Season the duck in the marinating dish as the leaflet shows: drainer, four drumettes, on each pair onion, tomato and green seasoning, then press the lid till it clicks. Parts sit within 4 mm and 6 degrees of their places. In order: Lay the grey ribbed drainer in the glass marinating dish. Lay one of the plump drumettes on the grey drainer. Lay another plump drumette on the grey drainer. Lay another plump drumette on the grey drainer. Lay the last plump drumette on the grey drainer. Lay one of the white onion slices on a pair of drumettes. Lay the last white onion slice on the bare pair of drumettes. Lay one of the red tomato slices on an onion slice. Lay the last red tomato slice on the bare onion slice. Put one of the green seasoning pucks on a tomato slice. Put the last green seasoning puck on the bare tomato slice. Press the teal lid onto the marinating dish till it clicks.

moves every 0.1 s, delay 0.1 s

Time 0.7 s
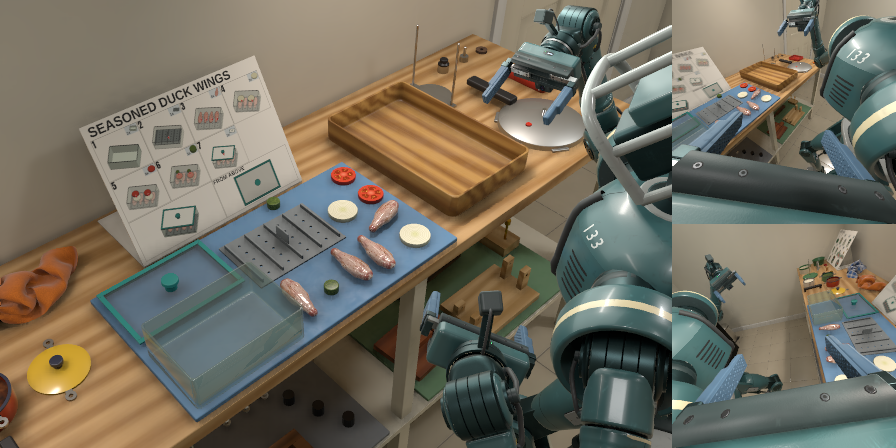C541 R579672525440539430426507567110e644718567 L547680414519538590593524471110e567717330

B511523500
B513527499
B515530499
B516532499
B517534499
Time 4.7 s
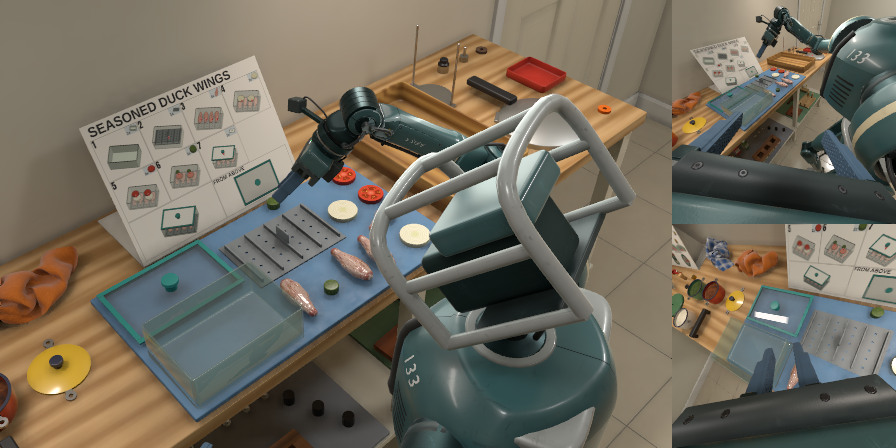C541 R476704507439579502527518595026e573700518 L479680359520538590592523469110e497717275

R500545539501529484500
R498547536501528484500
R495547533501525486500
R492541526501516491500
R492533519
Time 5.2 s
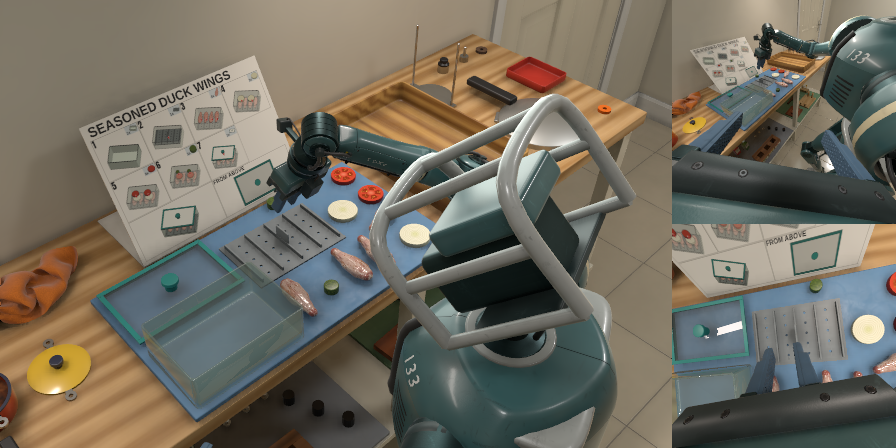C541 R476728527470592526572503570026e562705517 L479680359520538590592524469110e497717275

R495520511501501499500
hold
hold
hold
R500500500
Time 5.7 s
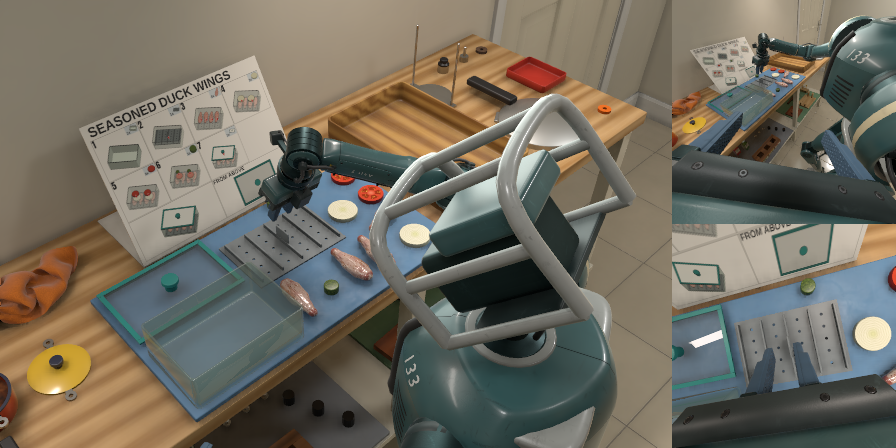C541 R474737532475593528575500566026e560708515 L479680359520538590592523469110e497717275

R500502500
R501512501500501500500
R502523502500501499500
R502530503
R501531503
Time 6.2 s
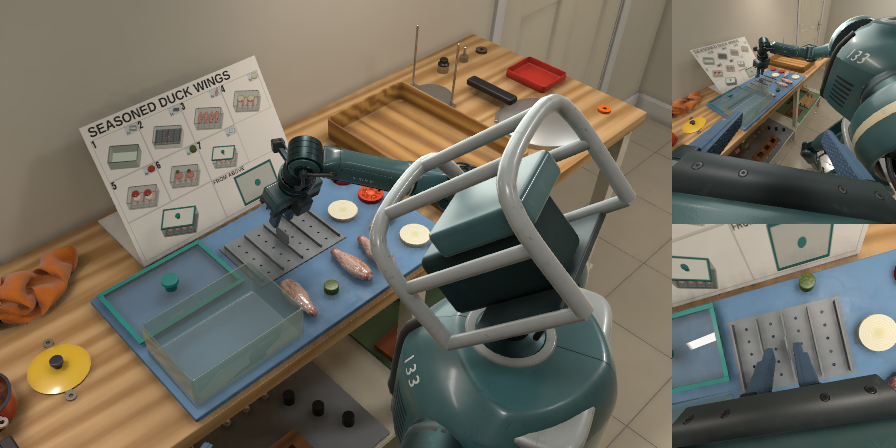C541 R474743532476593528576500565026e560709515 L479680359520538590592523469110e497717275

R500527503
R498520503
R498511501
hold
hold
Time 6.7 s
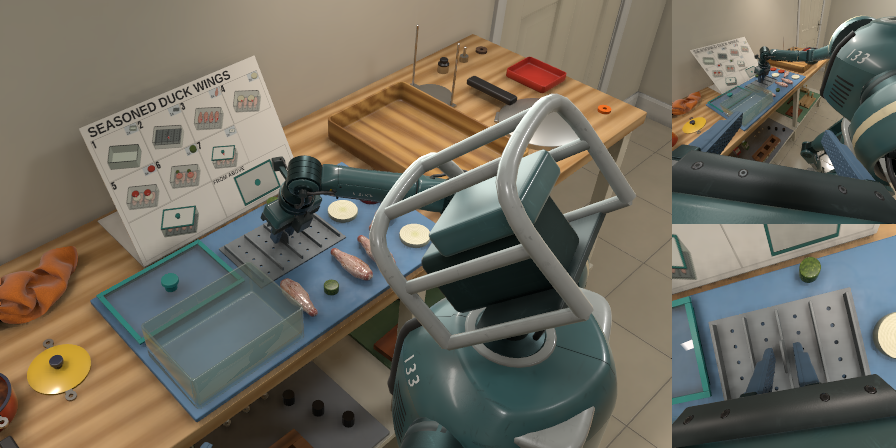C541 R474754534476593528576499565026e562712514 L479680359520538590592523469110e497717275

hold
R500500500500500500474
hold
hold
hold
hold
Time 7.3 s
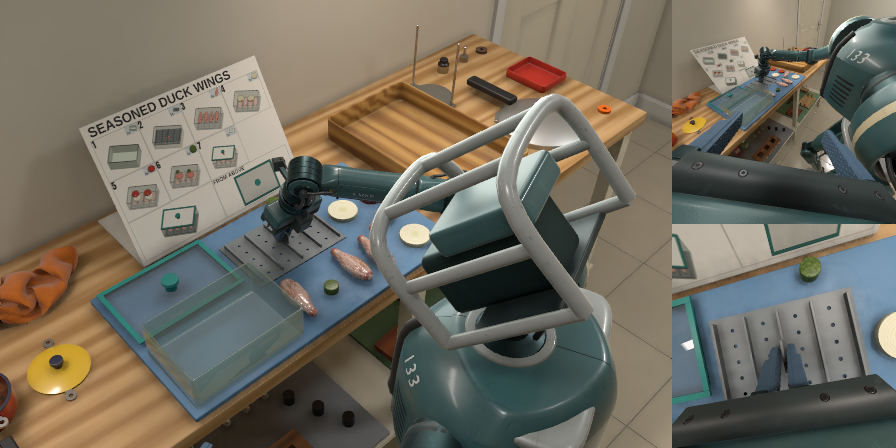C541 R474754533476593528576499565006e562713514 L479680359520538590592523469110e497717275

hold
hold
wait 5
R499483500
R499465500
R500450500
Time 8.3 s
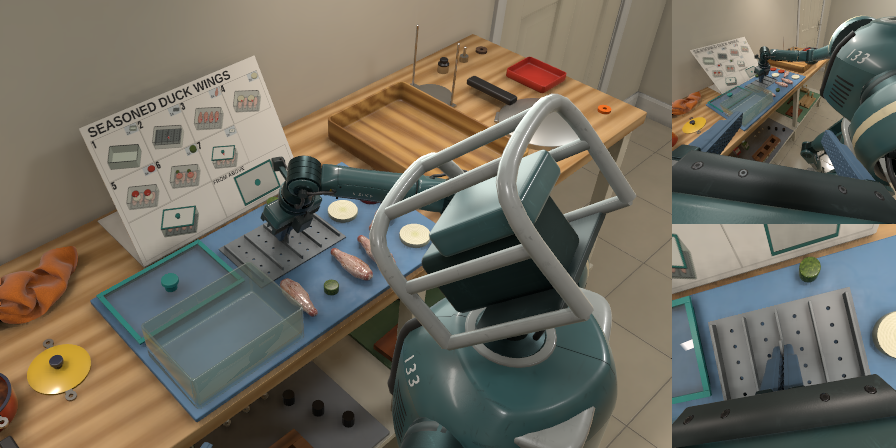C541 R474752533476593528576499565003e561712514 L479680359520538590592523469110e497717275

R501447499
R499445494
R497450486
R492466470
R487483455e478493497
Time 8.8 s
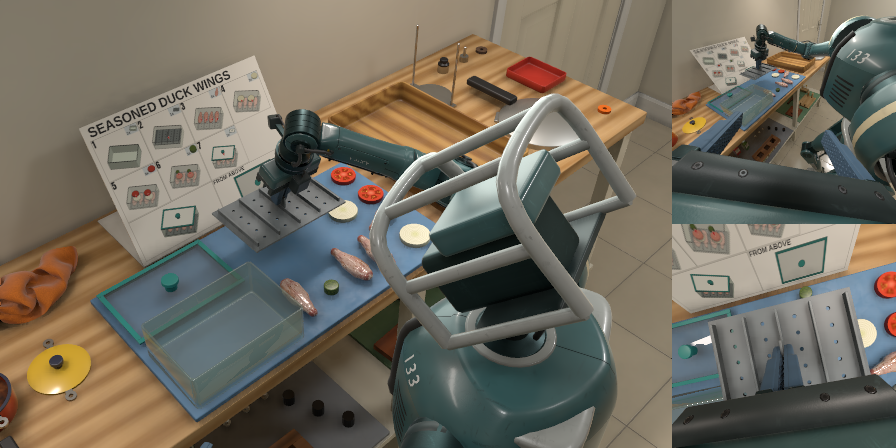C541 R473726531476593528576499565003e556704516 L479680359520538590592523469110e497717275

R485496447500499499500e480489498
R485498445e480484499
R486500445e479483498
R486501445e474481495
R486502446499499500500e473480493
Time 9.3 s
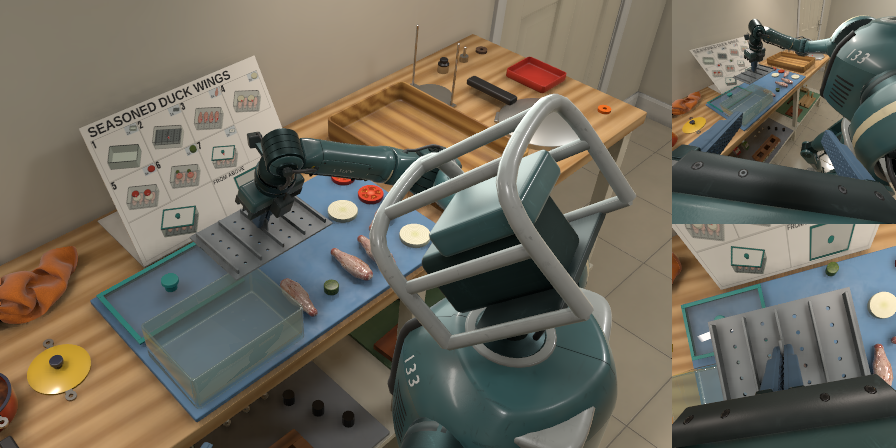C541 R466721505476593529575499566003e544698515 L479680359520538590592523469110e497717275

R486505446e472481491
R486510447e470488487
R486514449e468492483
R488515455e471497482
R491513464
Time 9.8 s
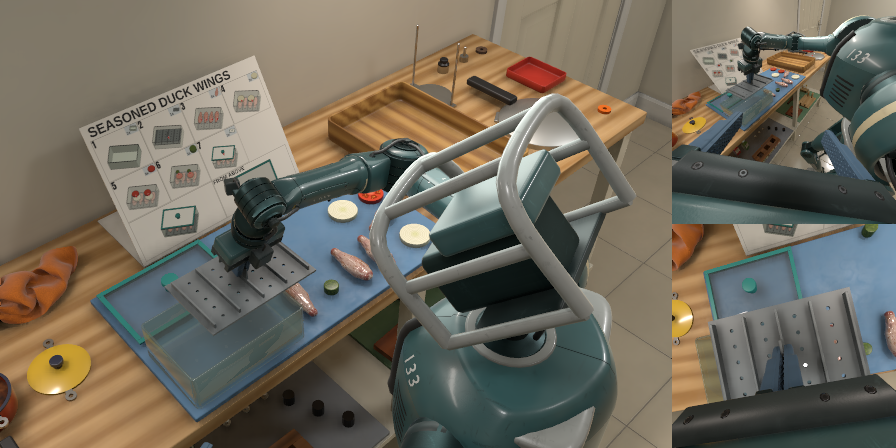C541 R459725478476593528575499566003e529690509 L479680359520538590592523469110e498717275

R495508479
R498503492
hold
hold
R495500500
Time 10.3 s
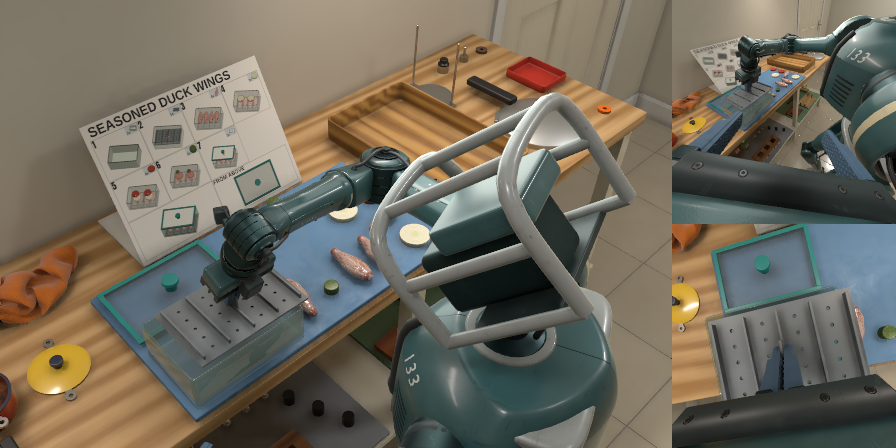C541 R456729468476593528575499566003e522691504 L479680359520538590592523469110e498717275

R491501499
R490503498
R491506498
R495513499
R498520499
